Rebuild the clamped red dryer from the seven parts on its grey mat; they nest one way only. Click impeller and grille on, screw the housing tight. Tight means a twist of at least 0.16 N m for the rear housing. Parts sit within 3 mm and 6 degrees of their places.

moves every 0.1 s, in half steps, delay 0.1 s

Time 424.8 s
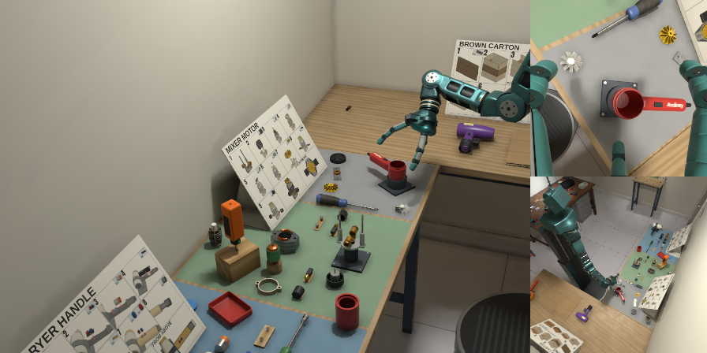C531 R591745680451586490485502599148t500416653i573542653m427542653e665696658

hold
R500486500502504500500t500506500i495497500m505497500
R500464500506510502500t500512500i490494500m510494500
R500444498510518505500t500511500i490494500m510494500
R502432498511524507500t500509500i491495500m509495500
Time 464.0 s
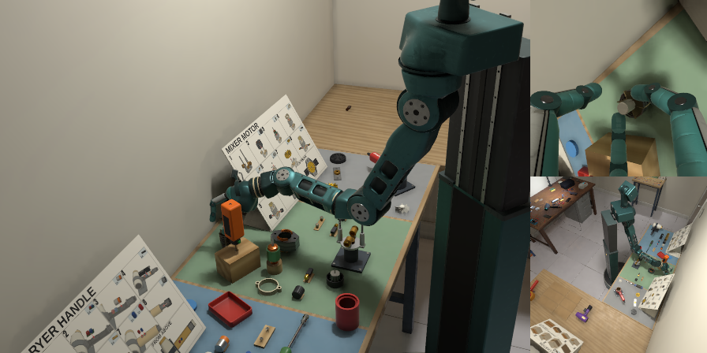C531 R448760621440580505580560493040t500469652i523513653m477513653e549720576

R500486500t500504500
R500474500
R500470500i499500500
R500472500
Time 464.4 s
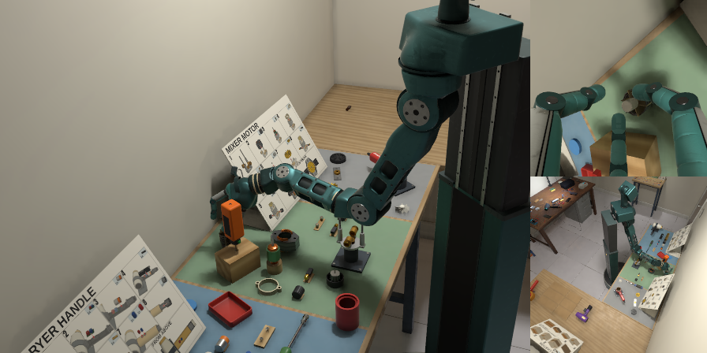C531 R448755622440580506580560493038t500473652i524514653m476514653e549720576

R500484500
hold
R500498500
hold
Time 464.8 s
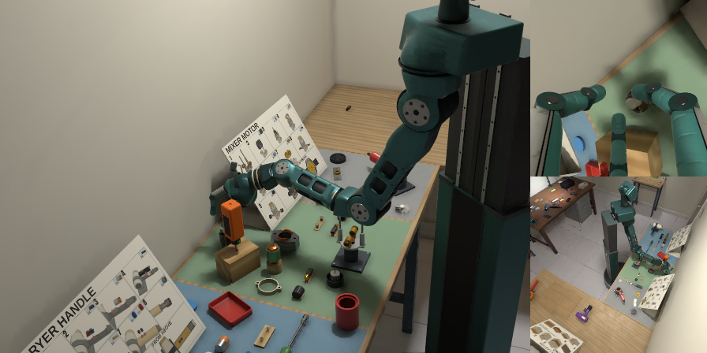C531 R448753622440580505580560493037t500473652i523513653m476514653e549720576

Rt500502500i498499500m502499500
R500498500499502492500t500503499i496498498m504498498
R498498498497504484500t500502500i498499500m502499500
R496496498496504476500t500502500i496498499m504498499
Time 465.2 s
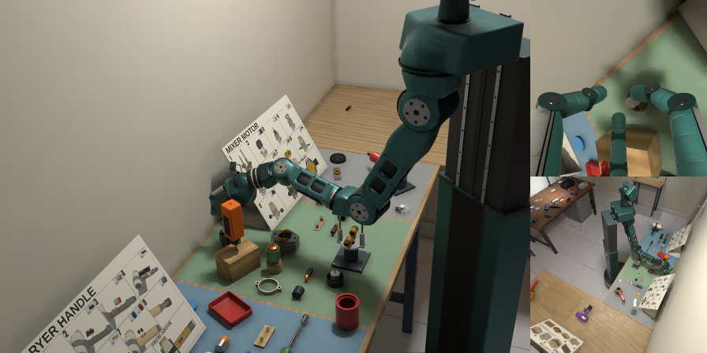C531 R448753622443582506582557491032t500475652i521512652m479512652e548720576

R498496498494504469500t500500501i500500501m500500501
R498494500493506465500
R498496500493508465500
R498496500495508463500
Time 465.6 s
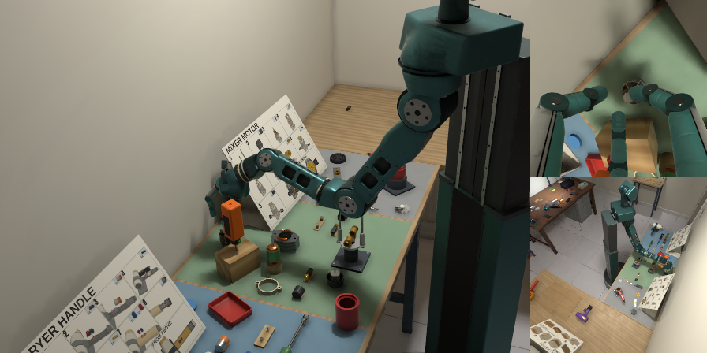C531 R449752621467594503593534485031t500476653i520512652m479512652e538714580

R498498496495506463500
R496498496495506465500
R496500496496506470500
R498498498498506476500
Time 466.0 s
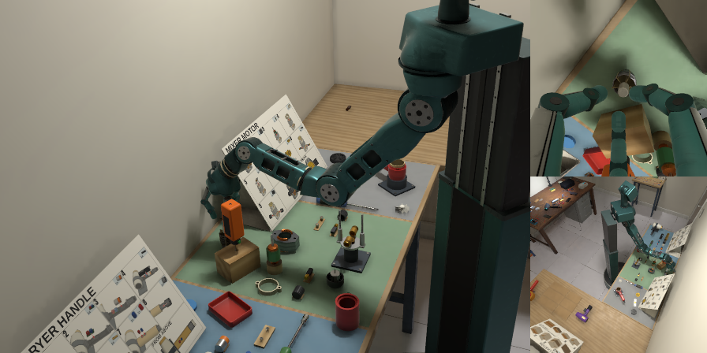C531 R449752620489599501597511480031t500476653i520512653m479512653e530708583

R500498498499504482500
hold
hold
hold
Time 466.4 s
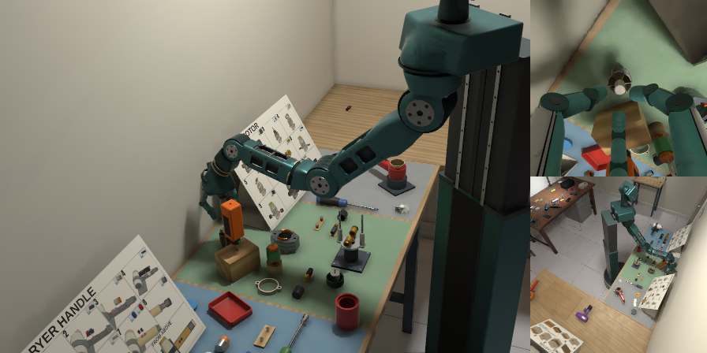C531 R449752620500600500597500478031t500476653i520512653m479512653e524703584

R500508500
R500516500
R500526500
R500532500
R500532500
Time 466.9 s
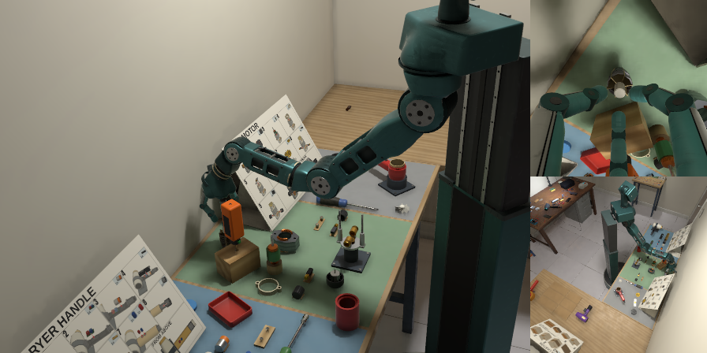C531 R449756620500600500598500478031t500476653i520512653m479512653e524703584

R502526500
R500514500
R500506500500500500500
R500500500
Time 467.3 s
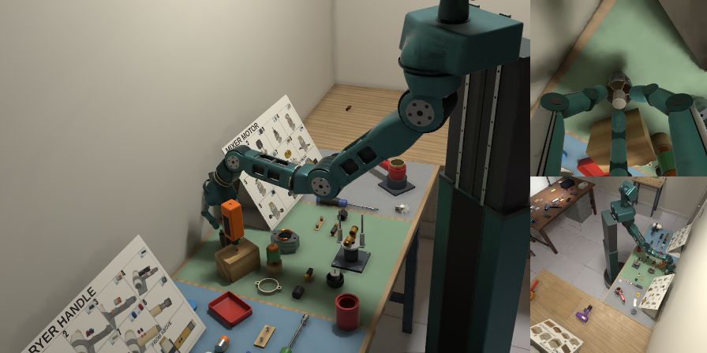C531 R449761620500600500597500478031t500476653i520512653m479512653e524703584

hold
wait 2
Rt500506500i496497500m505497500
hold
Rt500506500i495497500
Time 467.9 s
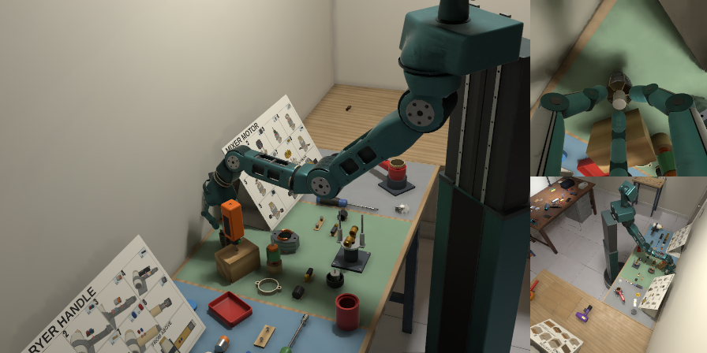C531 R449761620500600500598500478027t500479653i519511653m481511653e524703584

Rt500506500i495497500m505497500
Rt500506500i495497500m505497500
Rt500506500i495497500m505497500
Rt500506500i495497500m505497500
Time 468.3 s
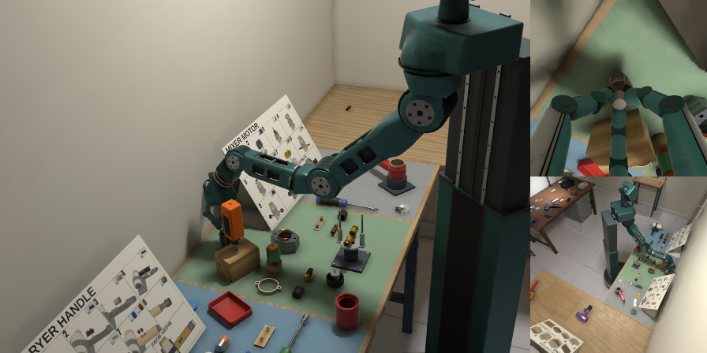C531 R449761620500600500598500478015t500485653i514508653m486508653e524703584

Rt500504498i495497497m505497497
Rt500508495i489494493m511494493
Rt500513492i483490489m517490489
Ri483490489
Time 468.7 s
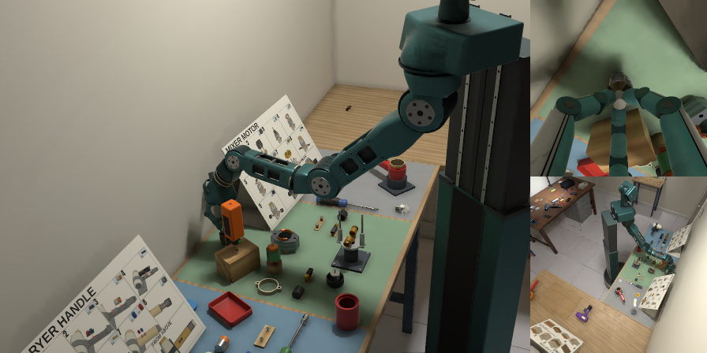C531 R449761620500600500598500478012t500487653i513507653m488507653e524703584

Rm516491490
R500492500
R500478500i484491490
R500466500
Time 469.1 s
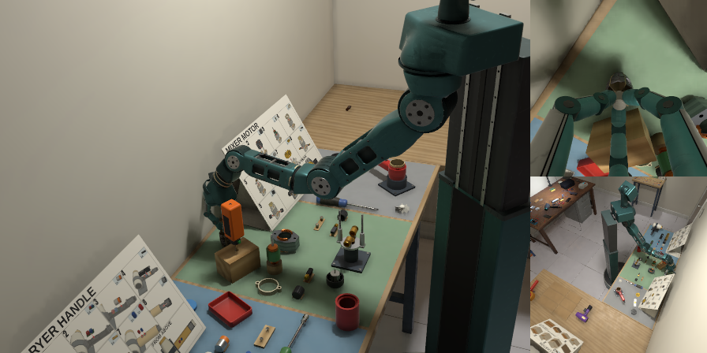C531 R449761620500600500598500478010t500488652i512507652m488507652e524703584

R500458500
R500460500
R500466500
R500478500
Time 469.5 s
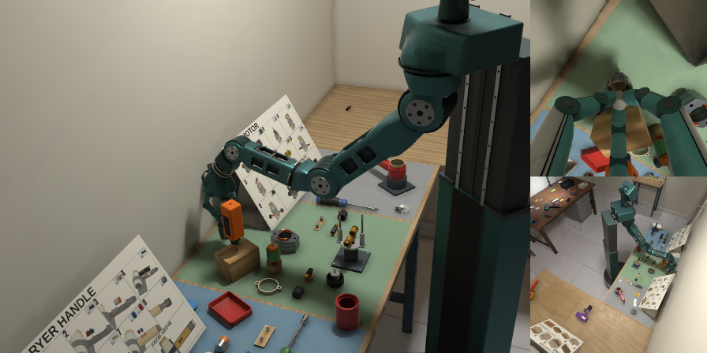C531 R449753620500600500598500478010t500488652i512507652m488507652e524703584

hold
hold
hold
R500476498502498506500
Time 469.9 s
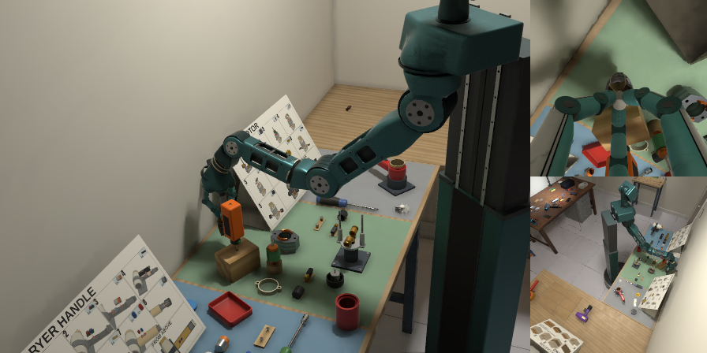C531 R449750620500600500598500478010t500488652i512507652m488507652e523702584

R502452498505494512500
R504436498511492519500
R506430496514490525500
R506428496516488527500
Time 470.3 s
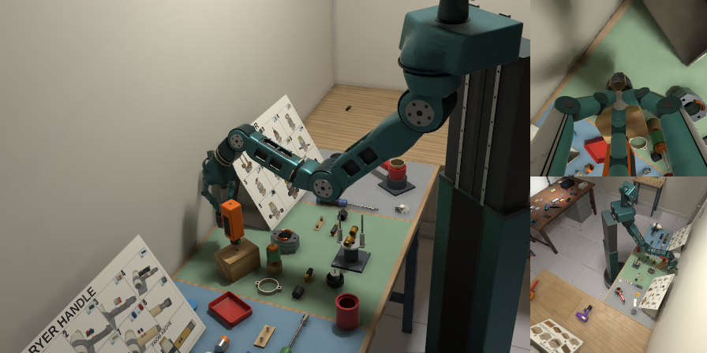C531 R449741620491599504598510482010t500488652i512507652m488507652e526705583

R506432496516488527500
R506436494518488529500
R509438493518488529500
R513438489520488528500
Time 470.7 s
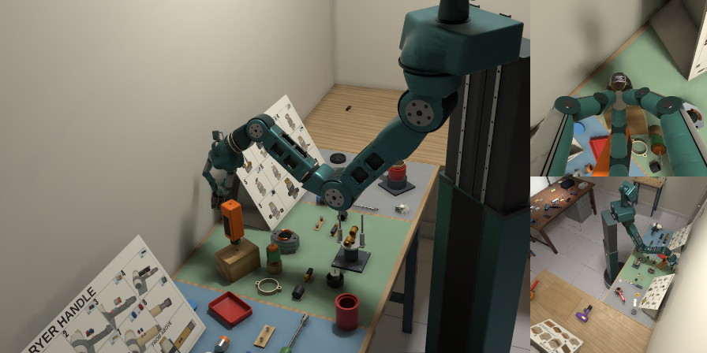C531 R450724619466593516593535495010t500488652i512507652m488507652e535713580

R519440485520488528500
R530452474518490525500
R539468465516492521500
R539484463513494517500
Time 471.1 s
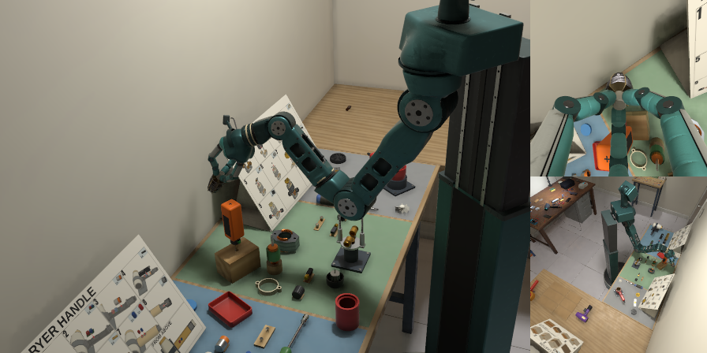C531 R454713616449582524586551507010t500488652i512507652m488507652e542717576

R533496468509496513500
R520502481
hold
hold
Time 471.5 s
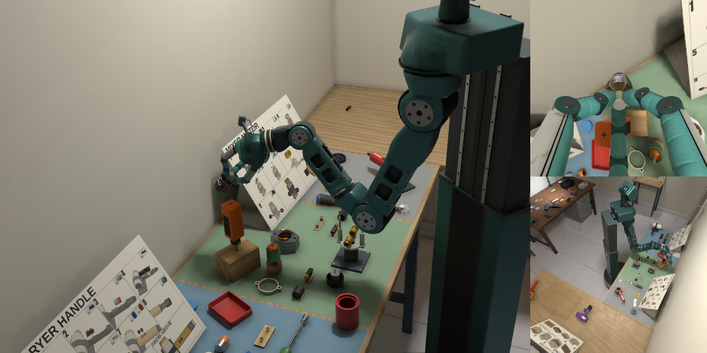C531 R461711610440575529580559514010t500488652i512507652m488507652e551722570

hold
hold
hold
B498500497
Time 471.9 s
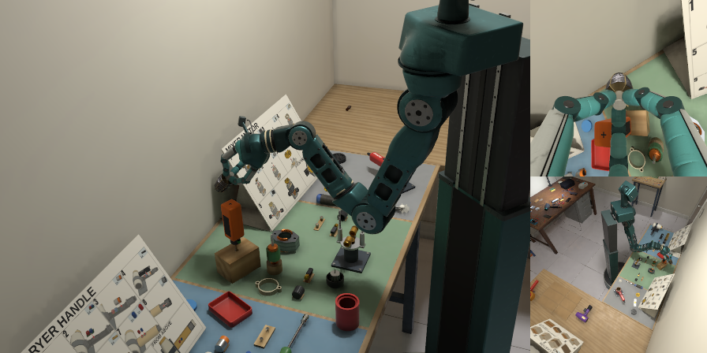C531 R460711610440575528580559513010t500488652i512507652m488507652e551722570

B490500489
B479500477
R506496504 B468501465
R509494507 B459502453
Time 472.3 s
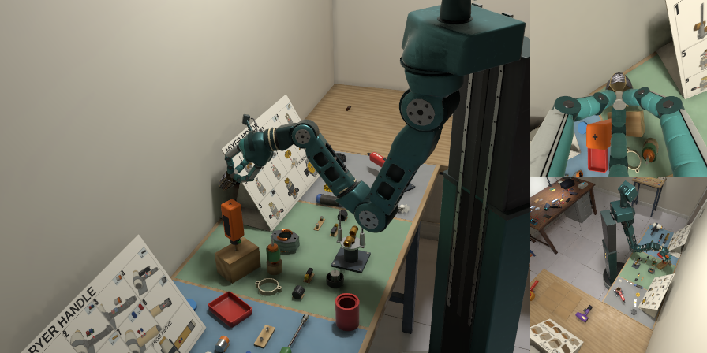C531 R465712615442575530581558511010t500488652i512507652m488507652e555722573

R509496507 B450503445
B444503439
B439504434
B435504429
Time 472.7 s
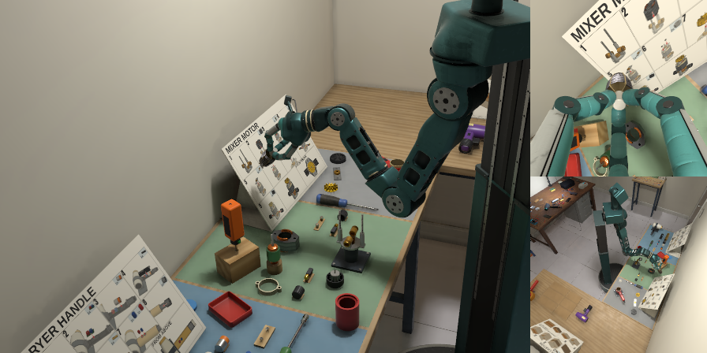C531 R495711644447575539581558498010t500488652i512507652m488507652e576722587

R502498498502500500500 B433504428
B433504429
R502498498 B436504430
B440504434
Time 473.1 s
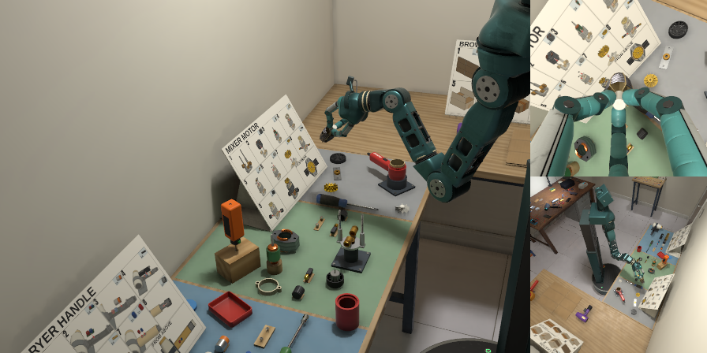C531 R542711673457575550579558481010t500488652i512507652m488507652e609722600

B446504441
B453503450
R494500498 B461502461
B471501471
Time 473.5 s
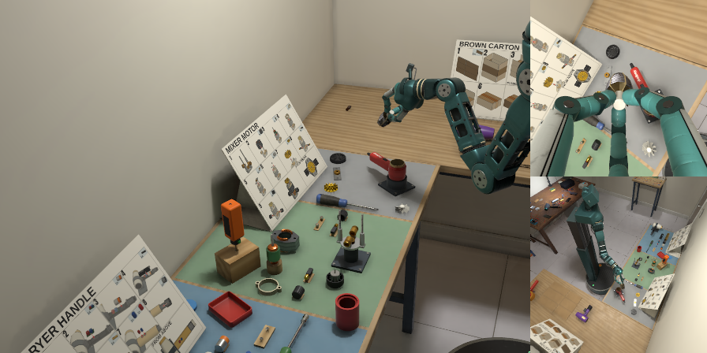C531 R587711689466575557574559466010t500488652i512507652m488507652e638722605

B482501482
R492502499 B493501492
hold
hold
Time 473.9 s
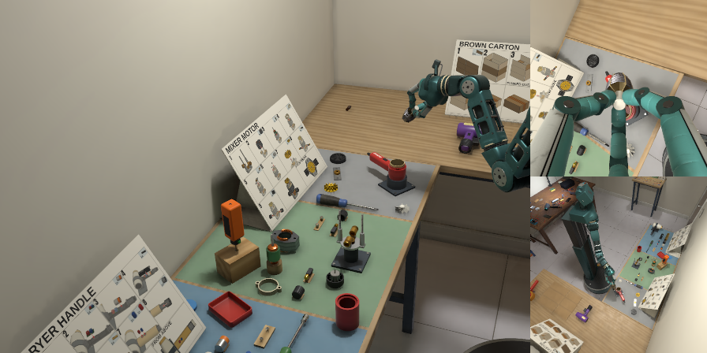C531 R602711692470575559571559462010t500488652i512507652m488507652e649722605

hold
hold
R504498498
hold
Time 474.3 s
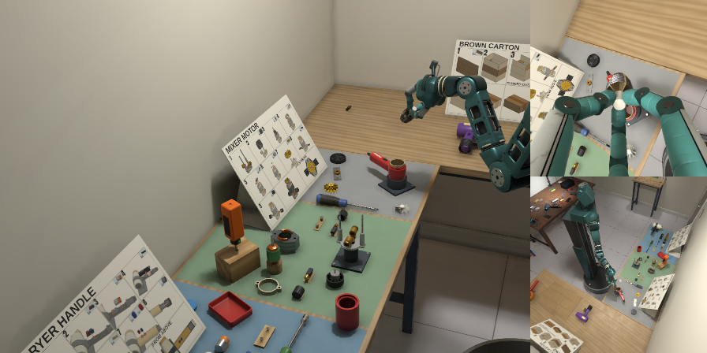C531 R601711692470575559572558462010t500488652i512507652m488507652e648722605

hold
hold
hold
R486498495494498496500 B500500500
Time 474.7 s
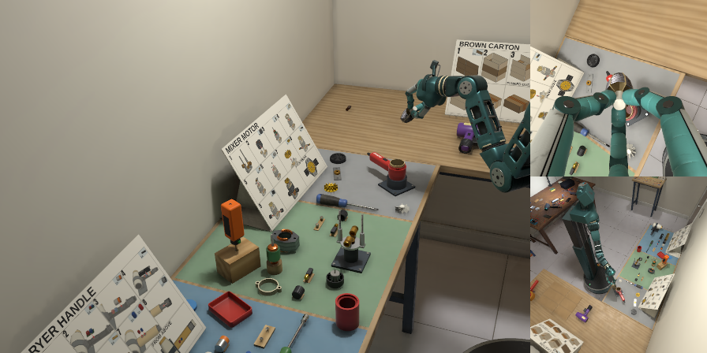C531 R601711692470575559572558462010t500488652i512507652m488507652e648722605

R469498491489496491500
R458504493481494486500
R458512493475492482500
R466522495473492482500
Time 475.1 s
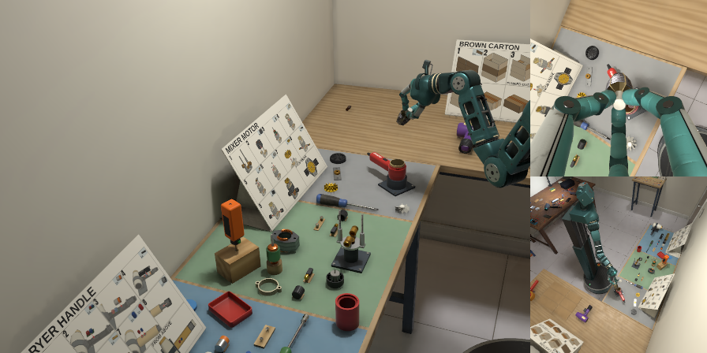C531 R596712691474581552576551460010t500488652i512507652m488507652e644720610

R478532496473492482500
R486538499471490482500
R488538499471490482500
R490540499471490482500
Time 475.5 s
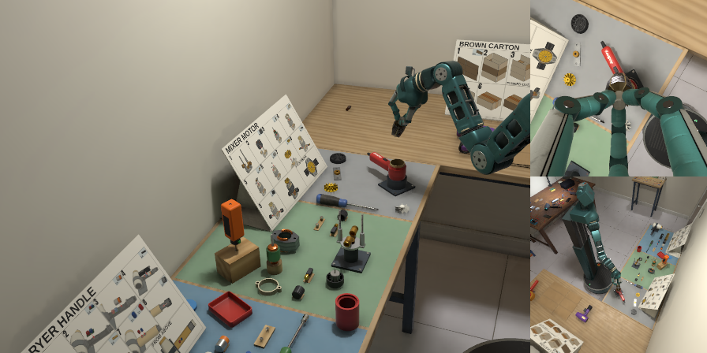C531 R590719689484593533585530457010t500488652i512507652m488507652e638714619

R490542499471488484500
R490542501473490486500
R492540501475492486500m516492491
R494538500481492490500
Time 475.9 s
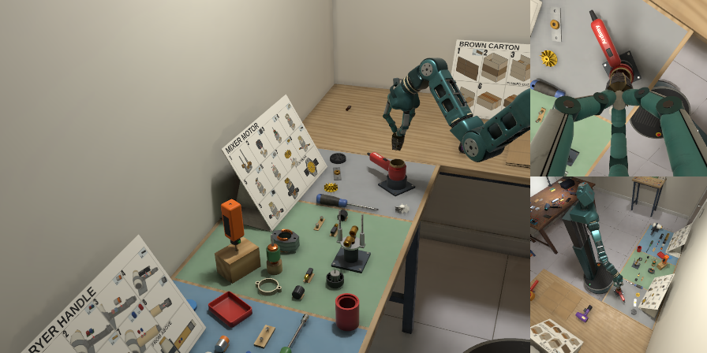C531 R589728689494599511591510459010t500488652i512507652m488507652e634708626

R494530500486494495500
R498518500
hold
hold
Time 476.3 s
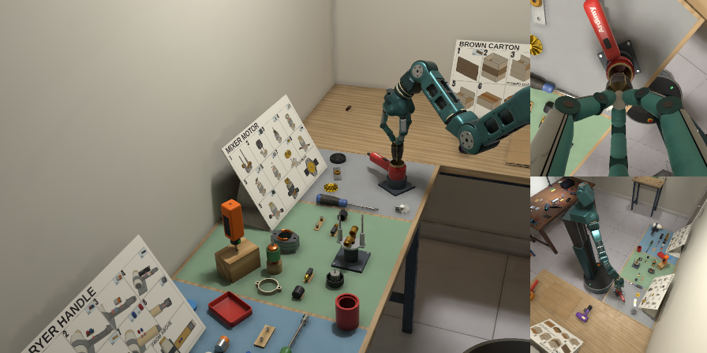C531 R587735688500600500593500463010t500488652i512507652m488507652e632705629

hold
R500504500
R500510500500500498500
R502522500
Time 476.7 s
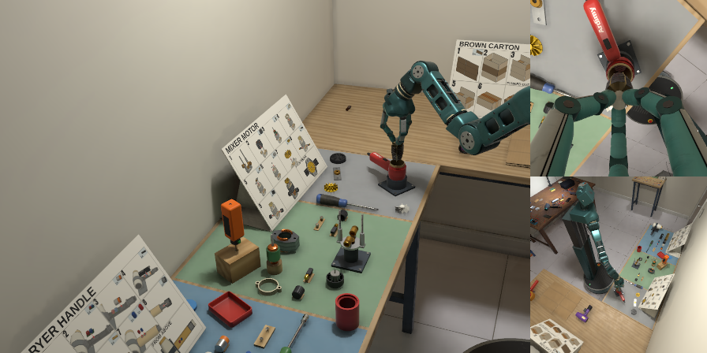C531 R588735688499600500593501462010t500488652i512507652m488507652e632705629

R502534500
R502542500
R500546498
R500548500
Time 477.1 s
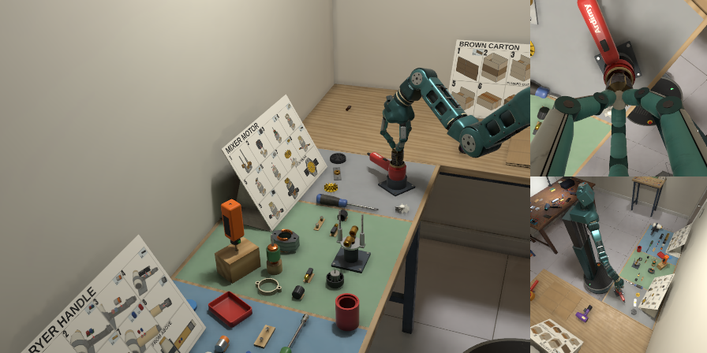C531 R588742688500600500593500462010t500488652i512507652m488507652e633707627

R500548500
R500542500t500513493m515492491
R500532500
R500518500
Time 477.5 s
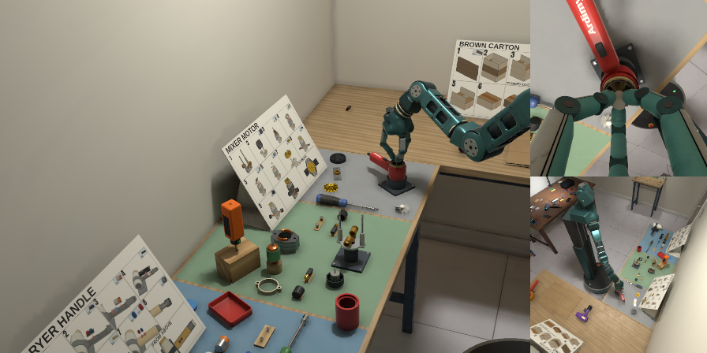C531 R588752688501600500593499462010t500488652i512507652m488507652e634709625

hold
hold
hold
R500498498t500507497i492495496m508496496
R500496498t500500501i499500500m501500500
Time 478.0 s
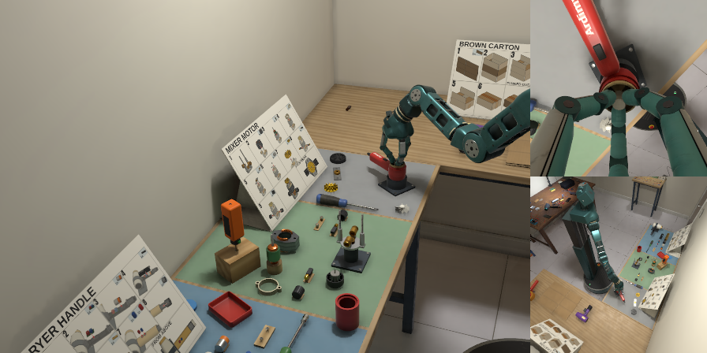C531 R588754689500600500593500462010t500488652i512507652m488507652e634709624

R500496500t500499500i501500500m499500500
R500494500t500499500i501501500m499501500
R500478500t500498499i501501499m498501499
R498460498502498502500t500498499i502501499m498501499
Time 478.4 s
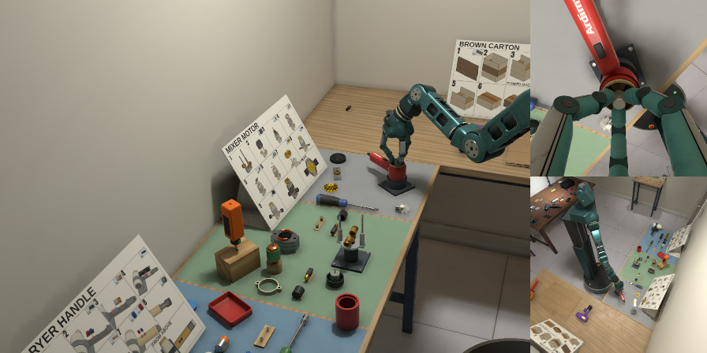C531 R588753688500600500593500462015t500485653i514508653m486508653e634709624

R498436496508494505500t500491499i507504499m493504499
R497420490513490509500t500486500i512507500m489507500
R488410475517486511500t500483500i515509501m485509501
R481410458521482514500t500483500i515509501m484509501
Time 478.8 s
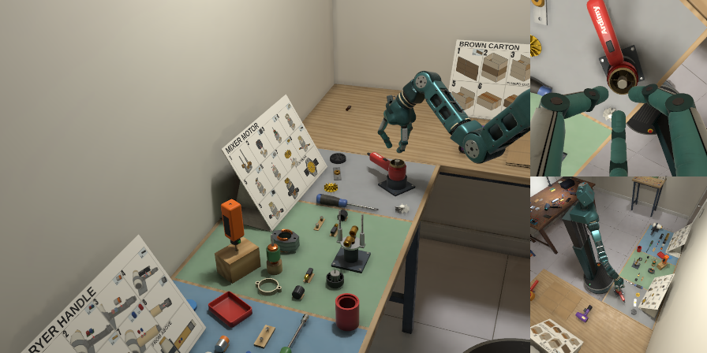C531 R587738687495600508594507468034t500474652i522513652m479512652e634709624

R469426437525482516500
R462450423525480516500
R457476414523478518500m498501500
R455492412521478520500
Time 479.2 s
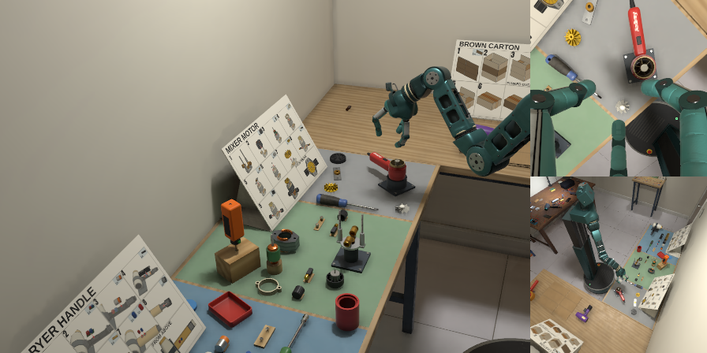C531 R580724673481595524596523485063t500461652i534520653m466520653e635715616

R455500412520478522500
R455502410520478522500
R453504408518476522500
R451502408517474519500
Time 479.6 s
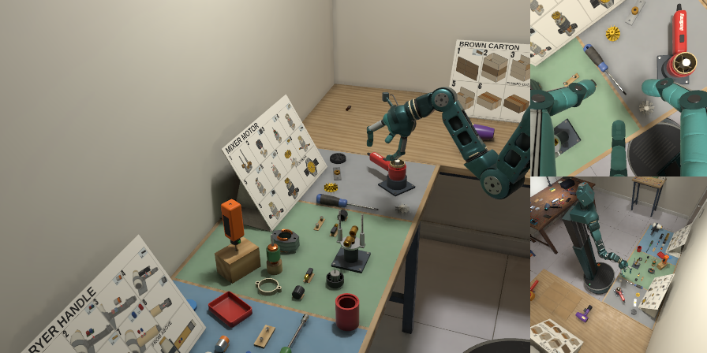C531 R568723651459585534591541508063t500460652i534520653m466520653e642724596

R451502408513472519500
R449502406509472517500
R449502406505470510500
R449502406502470502500
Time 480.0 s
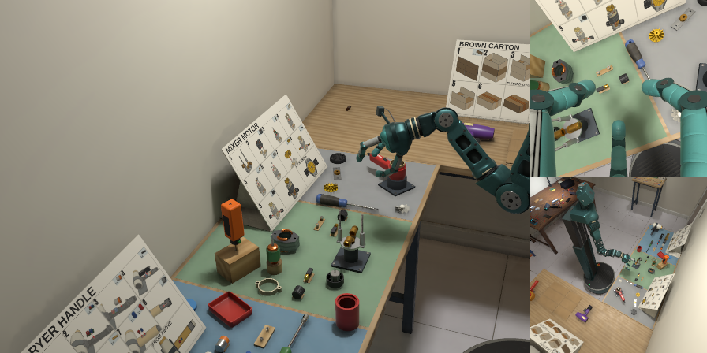C531 R558723633444577532583549527063t500460652i535520653m466520653e647726588

R447500406498472496500
R445500405495472490500
R447500408493472483500
R447498410494472477500
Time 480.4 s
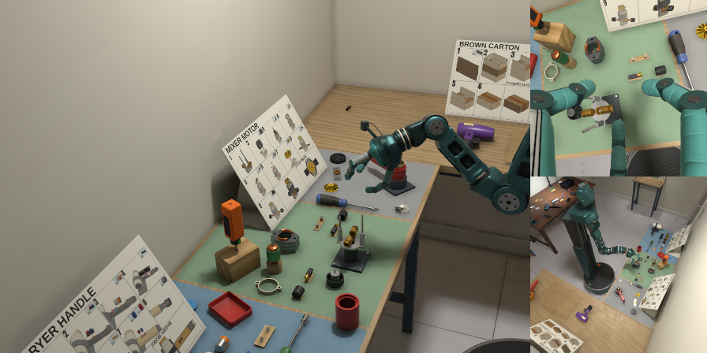C531 R545724610444581517577544546063t500460652i535520653m466520653e639725586

R447498410494472473500
R449500412494474471500
R453508414494478471500
R454520420496478472500
